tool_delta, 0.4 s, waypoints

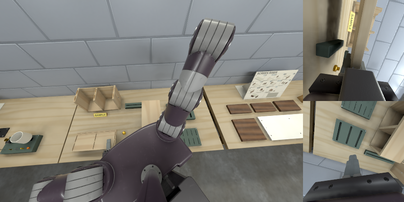R 236 582 436, -1 100 0, -82 0 -57, 0. L -345 884 127, -21 6 98, -4 -100 5, 19. Base. Head -34 60. Camera 1739, 0 87 50, 100 0 0

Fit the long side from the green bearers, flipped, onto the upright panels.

R500500500500500500500 L532546541480510546481 B500500500
